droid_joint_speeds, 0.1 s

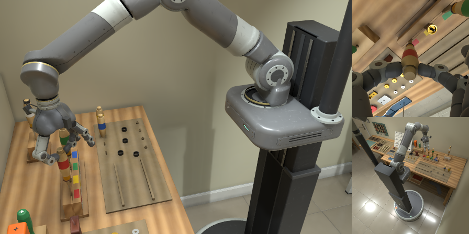R joints 8 46 10 77 -28 69 121, 712 -22 1090, -2 0 -100, -73 -69 1, 22, tips 0 -24 158, 30 95 176, 0 21 160, -30 96 176. Torso joints 916. Base. Camera 631 819 1721, -26 -80 -54, -95 31 1

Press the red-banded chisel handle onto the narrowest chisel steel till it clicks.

[0.00, 0.04, -0.01, 0.01, 0.02, -0.06, 0.02, 0.95, 0.000, 0.000, 0.000, 0.000, 0.000, 0.000, 0.000, 0.000, 0.000, 0.000, 0.000, 0.000, 0.000, 0.000, 0.000, 0.00]
